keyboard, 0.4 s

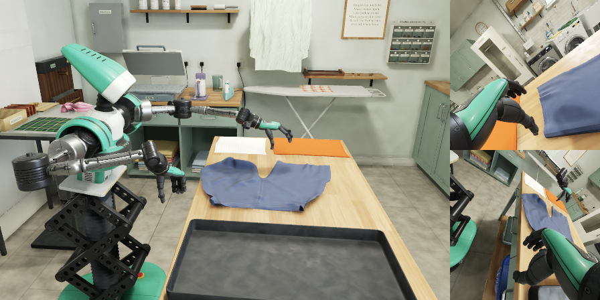R -196 626 1168, 1 100 1, 44 -1 90, 61, tips 15 9 124, 21 85 126, 4 85 125, -12 85 122, -26 84 111. L 264 620 1666, 46 89 -5, -88 46 12, 77, tips 15 -1 125, 21 -90 126, 4 -96 125, -13 -95 121, -27 -93 108. Base. Camera 879, 0 37 93, 100 0 0

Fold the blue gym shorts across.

R> d29 r1 w16 e10 x1 thumb 0 0 1 index 0 -2 0 middle 0 -1 0 L> a75 s13 i1 e3 j5 x15 thumb 0 -6 0 index 0 6 0 middle 0 8 0 ring 0 8 0 little 0 4 0
